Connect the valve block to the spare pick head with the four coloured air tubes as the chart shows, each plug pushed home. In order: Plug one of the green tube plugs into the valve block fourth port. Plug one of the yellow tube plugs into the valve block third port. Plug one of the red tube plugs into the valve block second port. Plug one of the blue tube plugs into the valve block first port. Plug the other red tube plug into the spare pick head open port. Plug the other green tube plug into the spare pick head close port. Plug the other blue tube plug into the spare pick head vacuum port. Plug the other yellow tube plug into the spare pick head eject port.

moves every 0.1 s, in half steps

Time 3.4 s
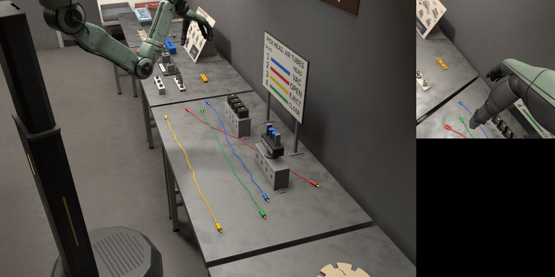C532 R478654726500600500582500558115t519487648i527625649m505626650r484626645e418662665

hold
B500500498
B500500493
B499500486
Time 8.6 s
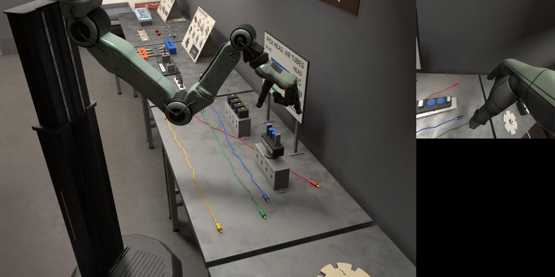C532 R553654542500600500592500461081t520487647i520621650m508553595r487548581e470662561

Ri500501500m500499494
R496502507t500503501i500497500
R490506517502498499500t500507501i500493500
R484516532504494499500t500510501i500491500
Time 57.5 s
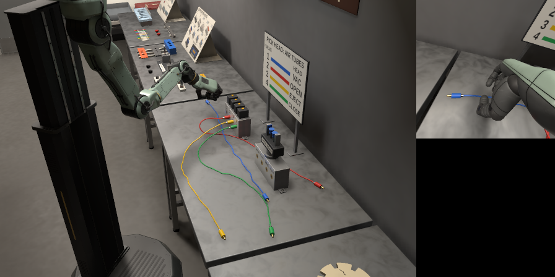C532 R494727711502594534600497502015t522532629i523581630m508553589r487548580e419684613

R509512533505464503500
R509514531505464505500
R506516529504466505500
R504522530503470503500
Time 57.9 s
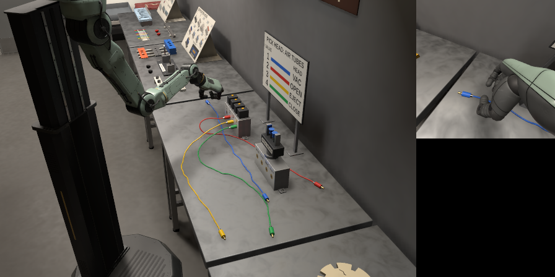C532 R495730719490593534596500530015t522532629i523581630m508553589r487548580e424682615

R499534532503476503500
R497534528502486501500
R495528518
R494516510
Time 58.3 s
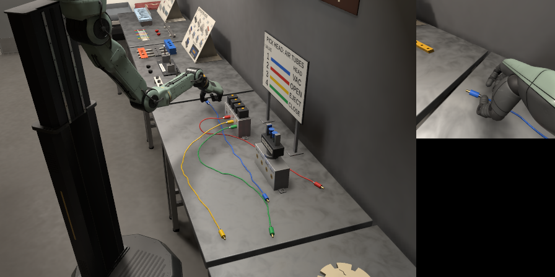C532 R494737725485593534591500541015t522532629i523581630m508553589r487548580e428679619

hold
R499500498500500500500
hold
hold
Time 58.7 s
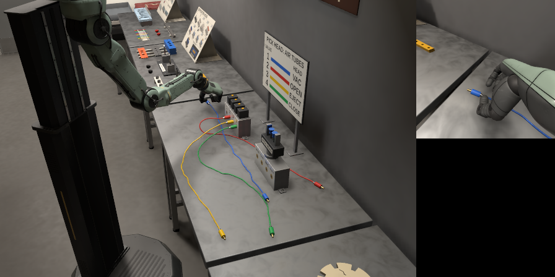C532 R494738725485593534591500541015t522532629i523581630m508553589r487548580e428679619

R499504504
R494510510
R490522517
R488532524
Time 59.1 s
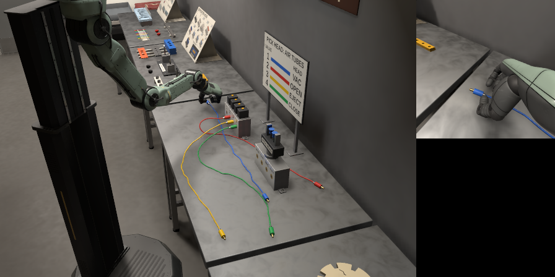C532 R493741727485593534591500541015t522532629i523581630m508553589r487548580e428678621

R491530521
R494524510
R498514501
R499506498
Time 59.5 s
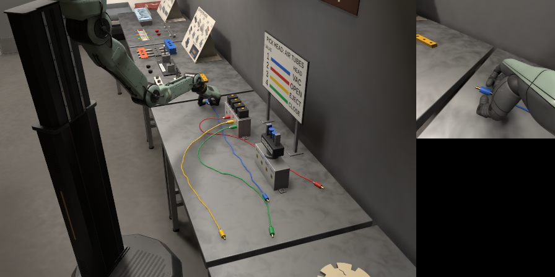C532 R491745730484593534591500541015t522532628i523581630m508553589r487548580e429677623

hold
hold
Rt500502501i500498501
Rt500504501i501496501
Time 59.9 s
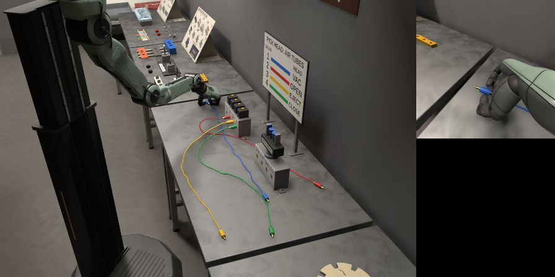C532 R491745730485593534591500541015t522533628i523580630m508553589r487548580e429677624

Ri501495500
Rt499503500i500495500
Rt499502500i500495500
Rt499502500i500495500
